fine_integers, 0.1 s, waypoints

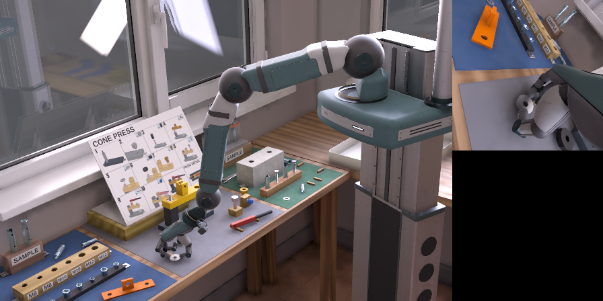R 515 -302 1, 0 0 -100, 82 -58 0, 15, tips 17 25 107, 18 67 108, 6 44 71. Base. Camera 1152 1265 1070, -43 -81 -39, -87 49 -5
51525,-30219,61,27860,14453,22,1549,1720,2464,10663,1755,6660,10806,649,4366,7113,0,0,0

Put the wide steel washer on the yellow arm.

49992,-32750,3715,27837,14427,8,75,1687,2680,10503,1827,6197,10622,649,4366,6880,-79,0,0
